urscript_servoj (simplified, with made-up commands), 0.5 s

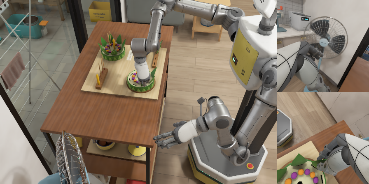R joints 92 48 -88 102 105 -63 -26, 620 -98 112, 2 -38 -93, -7 92 -38, 3, tips 17 39 135, 26 58 136, 7 59 135, -10 43 69. L joints 24 24 14 137 25 -100 67, 600 342 228, 50 -53 -68, -78 -62 -9, 104, tips 9 10 133, 25 -112 135, 6 -113 135, -11 -113 131. Torso joints 690. Camera 793 961 1155, -9 -68 -73, -99 16 -3
right: servoj([1.6131, 0.8393, -1.5397, 1.7717, 1.8395, -1.0972, -0.4605])
right: rq_move(247)
right: set_thumb([0.017, 0.039, 0.135])
right: set_index([0.026, 0.058, 0.136])
right: set_middle([0.007, 0.059, 0.135])
right: set_ring([-0.010, 0.043, 0.069])
left: servoj([0.4246, 0.4128, 0.2408, 2.3824, 0.4384, -1.7470, 1.1743])
left: rq_move(0)
left: set_thumb([0.009, 0.010, 0.133])
left: set_index([0.025, -0.112, 0.135])
left: set_middle([0.006, -0.113, 0.135])
left: set_ring([-0.011, -0.113, 0.131])
set_torso([0.690])

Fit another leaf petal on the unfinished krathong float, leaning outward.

right: servoj([1.6042, 0.8377, -1.5432, 1.7725, 1.8300, -1.0905, -0.4601])
right: rq_move(253)
right: set_thumb([0.016, 0.041, 0.134])
right: set_middle([0.007, 0.058, 0.135])
